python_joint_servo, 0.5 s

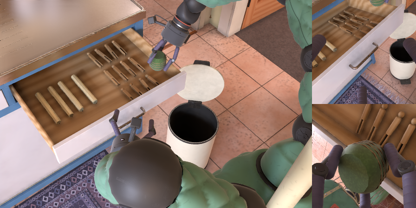R joints 6 30 17 83 22 51 105, 593 -91 868, 3 58 -81, 82 -48 -31, 61. L joints 31 -19 43 134 102 54 20, 400 158 926, 72 -64 -29, -59 -77 24, 102. Torso joints 107. Camera -82 487 1755, 47 -41 -78, -62 -78 3
right.servo_j([0.099, 0.524, 0.290, 1.453, 0.381, 0.898, 1.833])
right.gripper.move(0.061)
left.servo_j([0.536, -0.325, 0.758, 2.339, 1.777, 0.941, 0.349])
left.gripper.move(0.102)
torso.move(0.107)

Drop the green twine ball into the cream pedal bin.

right.servo_j([0.349, 0.359, 0.329, 1.602, 0.447, 0.797, 1.855])
right.gripper.move(0.052)
left.servo_j([0.536, -0.324, 0.758, 2.338, 1.778, 0.940, 0.349])
